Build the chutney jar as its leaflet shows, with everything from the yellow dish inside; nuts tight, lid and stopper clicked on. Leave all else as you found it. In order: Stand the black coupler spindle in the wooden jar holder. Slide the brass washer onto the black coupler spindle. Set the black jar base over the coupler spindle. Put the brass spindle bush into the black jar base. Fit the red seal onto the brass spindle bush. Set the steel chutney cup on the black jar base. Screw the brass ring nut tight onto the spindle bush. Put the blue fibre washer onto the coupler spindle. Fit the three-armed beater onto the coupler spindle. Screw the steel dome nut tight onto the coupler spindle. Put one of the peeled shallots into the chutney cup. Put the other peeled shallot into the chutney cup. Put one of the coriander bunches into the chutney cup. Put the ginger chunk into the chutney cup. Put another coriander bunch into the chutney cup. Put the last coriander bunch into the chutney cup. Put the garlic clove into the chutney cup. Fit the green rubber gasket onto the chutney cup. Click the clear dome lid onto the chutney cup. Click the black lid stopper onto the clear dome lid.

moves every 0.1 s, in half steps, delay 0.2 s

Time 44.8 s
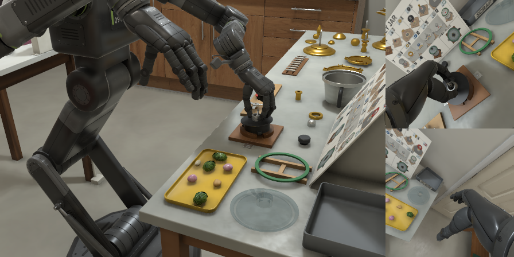C527 R488566423500600499590500457096t515488623i521606624m504606625r487607622l472604602e396552423 L543629522502600499418502557020t516476625i524441625m507441624r490457556l478459551e531584615

hold
hold
hold
hold
L501504501
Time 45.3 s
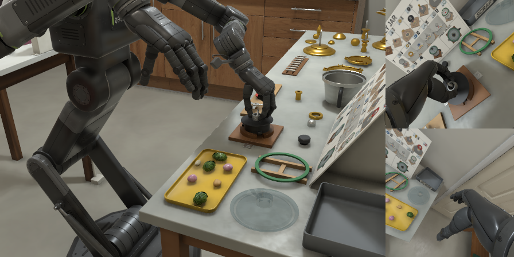C527 R488566423500600499590500457096t515488623i521606624m504606625r487607622l472604602e397552423 L543629522502600500418502557020t516475625i524441625m507440625r490457556l478459551e531584615

L501508501499500501500
L501510501
L501510501
L501500501
hold
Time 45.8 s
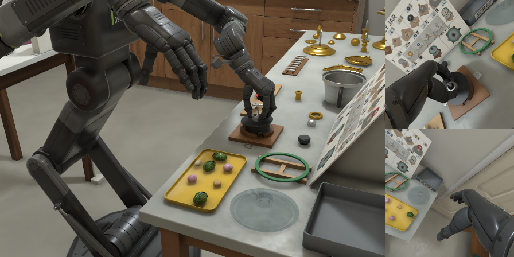C527 R488566423500600499590500457096t515488623i521606624m504606625r487607622l472604602e396552423 L543630522502600499418502557020t516477625i524442624m507441624r490457556l478459551e531584616

hold
hold
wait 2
L501500501
L501494501
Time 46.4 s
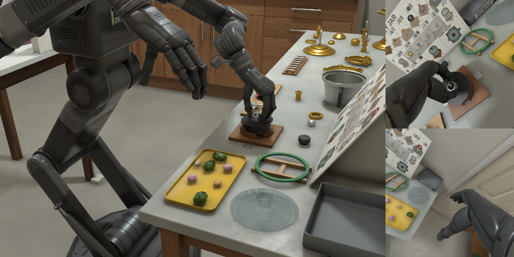C527 R488566423500600499590500457096t515488623i521606624m504606625r487607622l472604602e396552423 L543629522502600499418502557020t516476625i524441625m507441624r490457556l478459551e531584616

L500488503
L500482503
L500480503
L501482501
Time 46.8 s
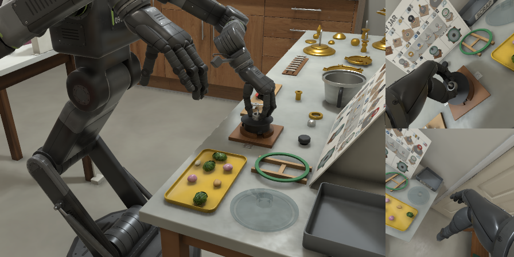C527 R488566423500600500590500457096t515488623i521606624m504606625r487607622l472604602e396552423 L543628522501600499418502557020t516475625i524440625m507440625r490457556l478459551e531584616

L500488500
L499492501
hold
hold
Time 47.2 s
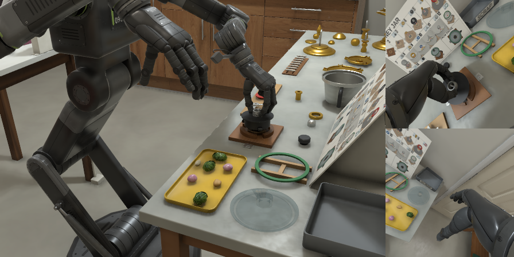C527 R488566423500600499590500457096t515488623i521606624m504606625r487607622l472604602e397552423 L543625521501600499418502557020t516475625i524440625m507440625r490457556l478459551e532583615

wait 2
L501500501503506503500
L503502500508518511500
L506504500510520516500
L507506499508512517500
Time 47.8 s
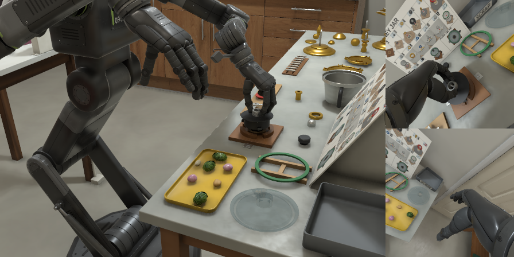C527 R488566423500600499590500457096t515488623i521606624m504606625r487607622l472604602e397552423 L543626522498600502421497561020t516475625i524440625m507440625r490457556l478459551e532582615

L506508500507504513500
L503504500504500507500
L501502501
L503500500499500501500
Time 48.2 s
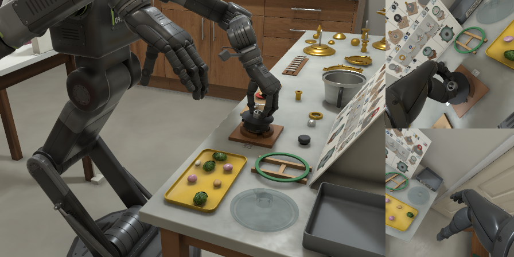C527 R488566423500600500590500457096t515488623i521606624m504606625r487607622l472604602e396552423 L544627521489599508425487565020t516475625i524440625m507440625r490457556l478459551e533580613

L506500500
L504502501499500499500
L500502503497500494500
L496502504494500489500
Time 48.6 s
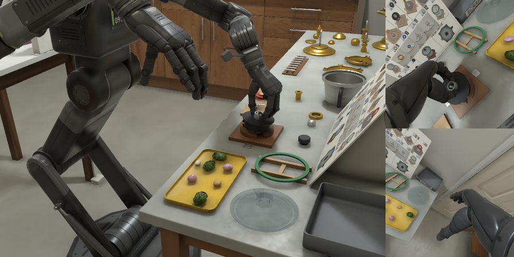C527 R488566423500600499590500457096t515488623i521606624m504606625r487607622l472604602e397552423 L545628521489599507425487565020t516475625i524440625m507440625r490457556l478459551e533580613

L493500504493500487500
L492500506493500487500
L493500507496498490500
L494502506497494494500
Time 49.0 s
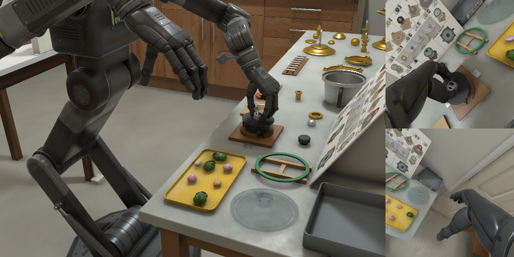C527 R488566423500600500590500457096t515488623i521606624m504606625r487607622l472604602e397552423 L544628521497600503425496566020t516475625i524440625m507440625r490457556l478459551e532582616

L497502503500498497500
L497502500499508499500t499479494
L499502501500510500500
L500504503500502500500
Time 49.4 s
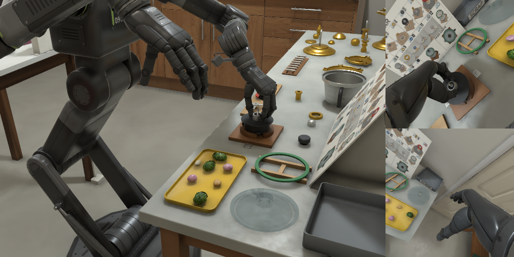C527 R488566423500600500590500457096t515488623i521606624m504606625r487607622l472604602e396552423 L543629521500600502425499566020t516475625i524440625m507440625r490457556l478459551e531583616

L500506503500496500500
L500510503
L500498503500500500500
hold
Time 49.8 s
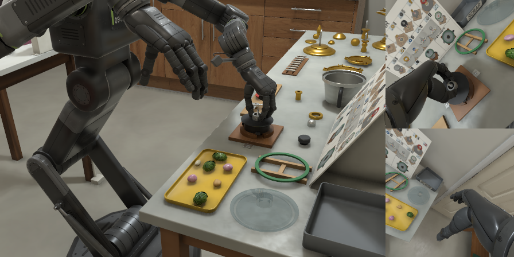C527 R488566423500600499590500457096t515488623i521606624m504606625r487607622l472604602e397552423 L543629521500600502425499566020t516475624i525440625m507440625r490457556l478459551e531583616

hold
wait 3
L500500503500498500500
L500502503
L500504503
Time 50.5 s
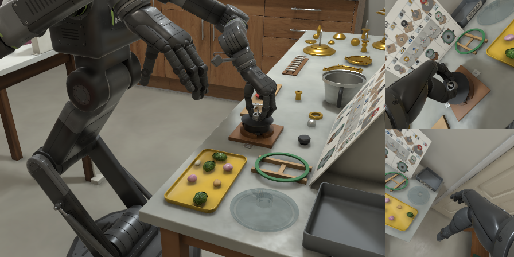C527 R488566423500600500590500457096t515488623i521606624m504606625r487607622l472604602e397552423 L543629521500600502425499566020t516474624i525440625m507440625r490457556l478459551e531583617

L500508503
L500510503
L501498501
L500498503
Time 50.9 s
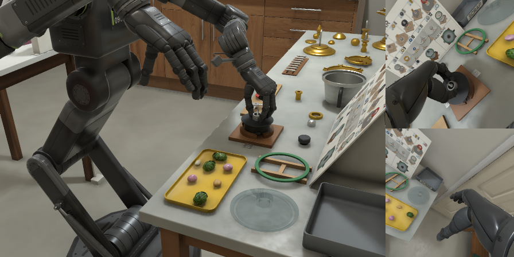C527 R488566423500600499590500457096t515488623i521606624m504606625r487607622l472604602e397552423 L543629521500600502424499566020t515474624i525440625m507440625r490457556l478459551e531583616

hold
hold
hold
hold
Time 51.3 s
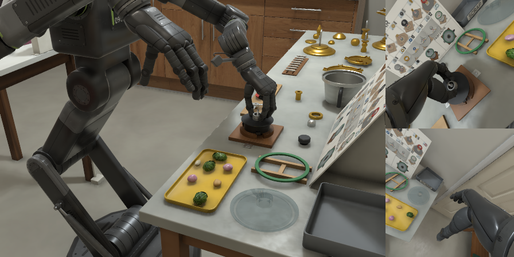C527 R488566423500600500590500457096t515488623i521606624m504606625r487607622l472604602e397552423 L543629522500600502424499565020t515474624i525440625m507440625r490457556l478459551e531583616

L500498503
L500490503
L500482503
L500478500
L500480500
hold
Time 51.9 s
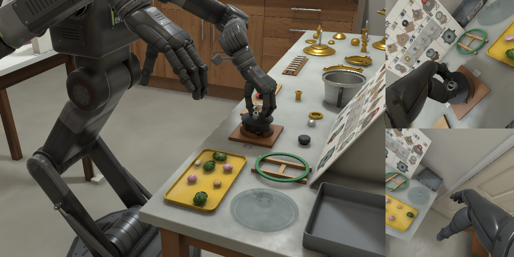C527 R488566423500600500590500457096t515488623i521606624m504606625r487607622l472604602e397552423 L543627522500600502424499565020t515474624i525440625m507440625r490457556l478459551e532582616

hold
hold
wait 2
L500500503501506504500t501480494i499505499m499513494
L500502500506520508500
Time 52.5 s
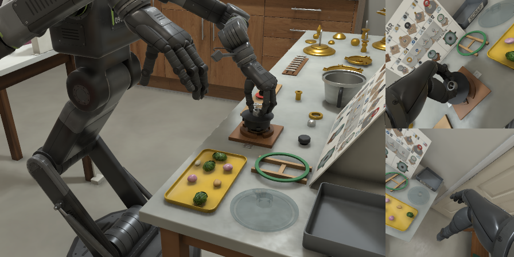C527 R488566423500600499590500457096t515488623i521606624m504606625r487607622l472604602e397552423 L543625522500600502424499565020t515474624i525440625m507440625r490457556l478459551e532582616

L504504499506524511500
L504506499506516514500
L504506501504504513500
L503504500503500508500
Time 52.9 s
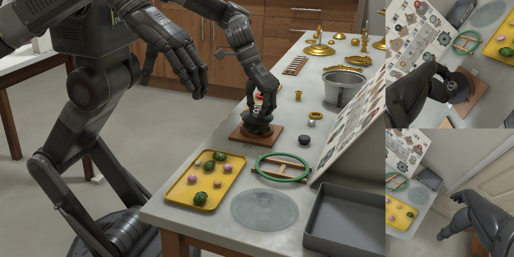C527 R488566423500600499590500457096t515488623i521606624m504606625r487607622l472604602e397552423 L544627521493600506433491574020t517474624i525439626m507440625r490457556l478459551e533580616

L503504500
L503502500
L504500501
L504500501499500499500
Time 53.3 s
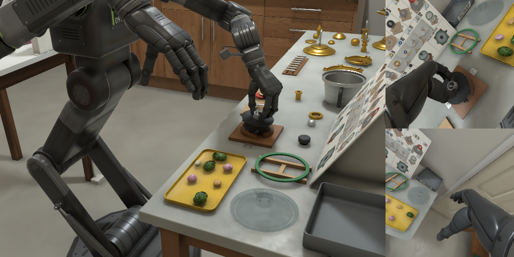C527 R488566423500600500590500457096t515488623i521606624m504606625r487607622l472604602e396552423 L544628521489599508434487574020t517474624i525439626m507440625r490457556l478459551e533580615

L501500501497500494500
L496502504496500490500
L492502506494500486500
L492500506493500487500
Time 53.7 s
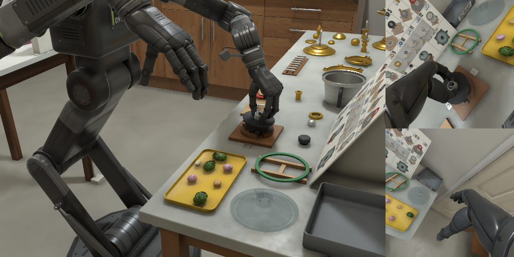C527 R488566423500600499590500457096t515488623i521606624m504606625r487607622l472604602e397552423 L545628521492599507434490574020t517474624i525439626m507440625r490457556l478459551e533580615

L494500506496498490500
L496502504497494494500
L496502504
L497500503499508499500t499480494
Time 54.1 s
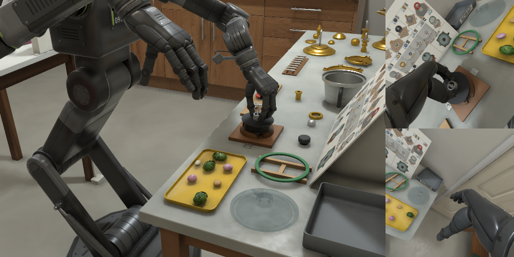C527 R488566423500600500590500457096t515488623i521606624m504606625r487607622l472604602e397552423 L544629521500600503432498573020t517474624i525439626m507440625r490457556l478459551e532582618

L500502503500512500500
L500504503500504500500
L500508503500496500500
L499510501
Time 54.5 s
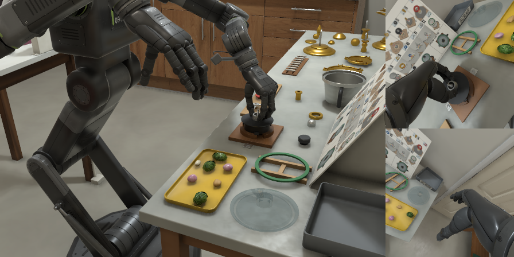C527 R488566423500600499590500457096t515488623i521606624m504606625r487607622l472604602e396552423 L543629521501600502435499576019t517474624i525439626m507440625r490457556l478459551e531582618

L500498503500500500500
hold
hold
hold
